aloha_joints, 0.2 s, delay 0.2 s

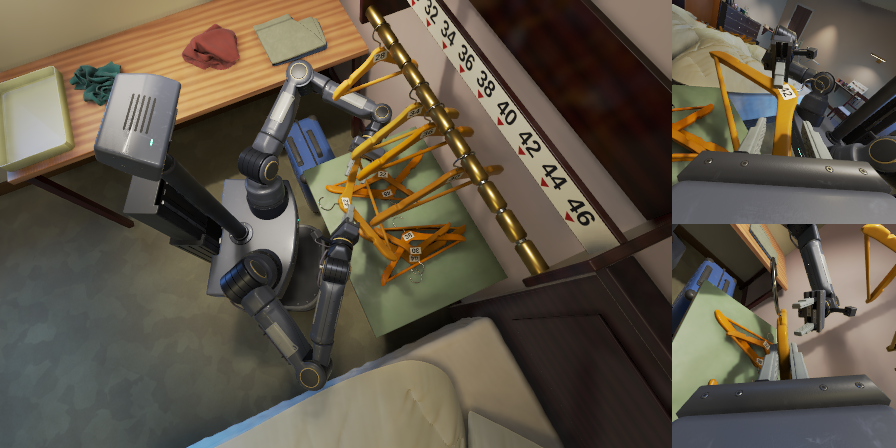R joints 48 86 102 126 102 -45 -70, 380 35 1010, 14 94 -32, 46 22 86, 14. L joints 60 57 75 92 2 85 110, 399 158 1011, -37 -90 -23, -88 26 40, 51. Torso joints 452. Base. Camera 391 -331 1966, -5 32 -95, 100 3 -4
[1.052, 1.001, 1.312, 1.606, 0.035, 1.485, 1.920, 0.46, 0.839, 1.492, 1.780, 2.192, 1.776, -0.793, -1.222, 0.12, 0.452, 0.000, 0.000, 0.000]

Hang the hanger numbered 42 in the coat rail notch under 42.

[1.182, 0.827, 1.389, 1.677, 0.082, 1.305, 1.976, 0.46, 0.905, 1.515, 1.803, 2.195, 1.770, -0.788, -1.175, 0.00, 0.452, 0.000, 0.000, 0.000]
